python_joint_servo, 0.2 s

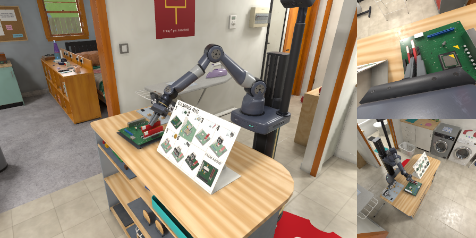R joints 27 57 68 58 25 102, 705 -236 95, 71 5 -71, 6 -100 -1, 6. Torso joints 521. Base. Camera 1287 820 666, -54 -73 -42, -80 60 -2
arm.servo_j([0.470, 0.994, 1.192, 1.018, 0.443, 1.779])
arm.gripper.move(0.006)
torso.move(0.521)
base.move(0.000, 0.000, 0.000)

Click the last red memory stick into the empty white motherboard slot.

arm.servo_j([0.471, 0.997, 1.191, 1.030, 0.445, 1.761])
arm.gripper.move(0.000)
